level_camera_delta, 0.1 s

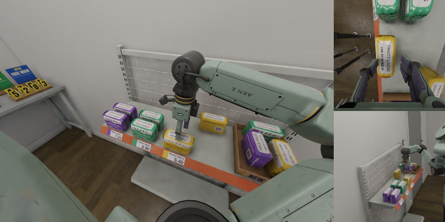R 55 344 288, 0 100 0, 37 0 93, 57. Base. Camera 457, 0 65 76, 100 0 0

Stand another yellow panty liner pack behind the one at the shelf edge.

R536491521500499500516
